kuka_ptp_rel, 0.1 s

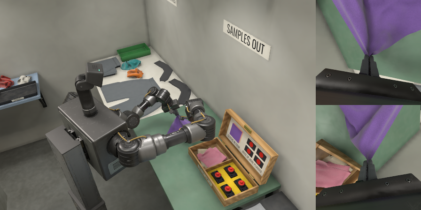R joints 85 21 -97 84 -62 -22 15, 657 -131 134, 42 11 -90, 64 66 38, 2. L joints 43 -13 6 73 -83 -98 -51, 657 80 131, 42 -11 -90, -64 67 -38, 2. Torso joints 825. Base. Camera -330 -1037 1376, 47 63 -61, 75 -65 -9

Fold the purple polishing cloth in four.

R: PTP_REL {A1 0.21, A2 1.11, A3 -0.18, A4 3.30, A5 0.76, A6 -3.75, A7 1.19}
R: GRIP(0.0)
L: PTP_REL {A1 -1.26, A2 1.32, A3 -3.31, A4 3.73, A5 1.86, A6 1.67, A7 0.44}
L: GRIP(0.0)
